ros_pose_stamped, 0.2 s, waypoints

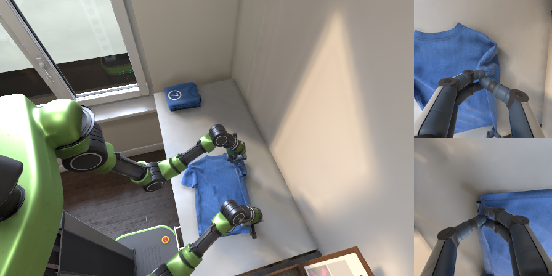R 607 -17 855, 16 -2 -99, -98 13 -16, 0, tips 0 -3 141, 12 8 144, -12 7 145. L 628 275 912, 12 -2 -99, 93 -35 12, 0, tips 0 2 140, 12 -4 143, -12 -4 143. Base. Camera 342 -212 1925, 15 54 -83, 97 -25 1
right_pose: {position: {x: 0.6068, y: -0.0167, z: 0.8550}, orientation: {x: -0.656, y: 0.751, z: -0.060, w: 0.056}}
right_gripper: {position: 0.0000}
right_thumb: {thumb_x: 0.0000, thumb_y: -0.0032, thumb_z: 0.1410}
right_index: {index_x: 0.0115, index_y: 0.0077, index_z: 0.1444}
right_middle: {middle_x: -0.0115, middle_y: 0.0072, middle_z: 0.1447}
left_pose: {position: {x: 0.6281, y: 0.2748, z: 0.9122}, orientation: {x: 0.821, y: 0.568, z: 0.045, w: 0.044}}
left_gripper: {position: 0.0000}
left_thumb: {thumb_x: 0.0000, thumb_y: 0.0017, thumb_z: 0.1397}
left_index: {index_x: 0.0115, index_y: -0.0041, index_z: 0.1427}
left_middle: {middle_x: -0.0115, middle_y: -0.0036, middle_z: 0.1428}
base: {forward: 0.0000, left: 0.0000, turn_left: 0.000}

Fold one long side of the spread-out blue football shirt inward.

right_pose: {position: {x: 0.5958, y: -0.0155, z: 0.8547}, orientation: {x: -0.656, y: 0.747, z: -0.077, w: 0.069}}
right_thumb: {thumb_x: 0.0000, thumb_y: 0.0086, thumb_z: 0.1348}
right_index: {index_x: 0.0115, index_y: -0.0032, index_z: 0.1389}
right_middle: {middle_x: -0.0115, middle_y: -0.0045, middle_z: 0.1393}
left_pose: {position: {x: 0.5991, y: 0.2776, z: 0.9092}, orientation: {x: 0.812, y: 0.578, z: 0.055, w: 0.059}}
left_thumb: {thumb_x: 0.0000, thumb_y: -0.0075, thumb_z: 0.1345}
left_index: {index_x: 0.0115, index_y: 0.0032, index_z: 0.1392}
left_middle: {middle_x: -0.0115, middle_y: 0.0039, middle_z: 0.1392}
base: {forward: 0.0000, left: -0.0001, turn_left: 0.000}
